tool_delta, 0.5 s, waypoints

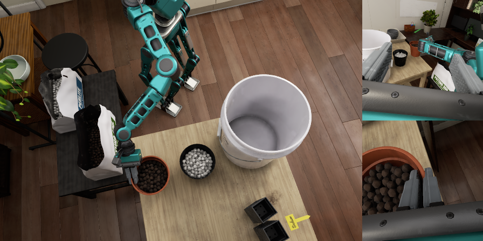R -259 1071 167, 10 66 -75, -100 7 -7, 10. L 110 639 977, -36 7 -93, -93 3 37, 94. Camera 1257, -6 93 36, 100 6 0

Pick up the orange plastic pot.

R626411375513499489490 L500500499
